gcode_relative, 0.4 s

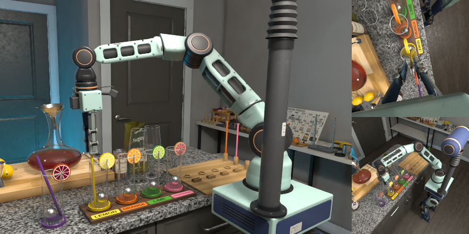R 386 427 1147, 2 -6 -100, -100 1 -2, 24. Base. Camera -521 728 1397, 81 -56 -16, -57 -82 2

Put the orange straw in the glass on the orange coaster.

G91 G1 X4.8 Y-42.1 Z51.7
